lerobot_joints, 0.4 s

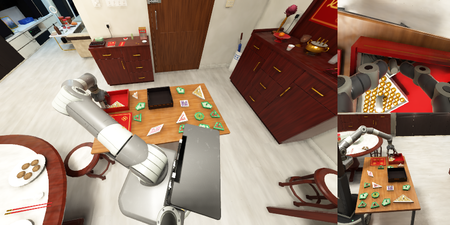R joints 15 64 -36 64 18 67 -15, 663 -411 52, 6 -8 -100, 56 -82 10, 17, tips 0 -21 176, 30 99 174, 0 19 178, -30 99 175. Torso joints 751. Base. Head -76 53. Camera -42 85 812, 15 -58 -80, -97 -25 0
{"j1.pos": 15.3, "j2.pos": 64.0, "j3.pos": -36.3, "j4.pos": 63.7, "j5.pos": 18.4, "j6.pos": 67.4, "j7.pos": -14.6, "grip.pos": 11, "thumb_x.pos": 0.0, "thumb_y.pos": -21.2, "thumb_z.pos": 175.6, "index_x.pos": 30.3, "index_y.pos": 98.7, "index_z.pos": 174.0, "middle_x.pos": 0.0, "middle_y.pos": 19.0, "middle_z.pos": 178.2, "ring_x.pos": -30.3, "ring_y.pos": 98.7, "ring_z.pos": 174.8, "t1.pos": 751.4, "forward.pos": 0.0, "left.pos": 0.0, "turn_left.pos": 0.0, "pan.pos": -75.7, "tilt.pos": 53.2}

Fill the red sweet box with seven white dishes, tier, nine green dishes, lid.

{"j1.pos": 15.2, "j2.pos": 63.8, "j3.pos": -36.4, "j4.pos": 63.7, "j5.pos": 18.2, "j6.pos": 67.6, "j7.pos": -14.6, "grip.pos": 15, "thumb_x.pos": 0.0, "thumb_y.pos": -25.1, "thumb_z.pos": 175.6, "index_x.pos": 30.3, "index_y.pos": 123.0, "index_z.pos": 158.5, "middle_x.pos": 0.0, "middle_y.pos": 21.1, "middle_z.pos": 178.2, "ring_x.pos": -30.3, "ring_y.pos": 123.1, "ring_z.pos": 158.1, "t1.pos": 751.5, "forward.pos": 0.1, "left.pos": 0.0, "turn_left.pos": 0.0, "pan.pos": -75.7, "tilt.pos": 53.2}
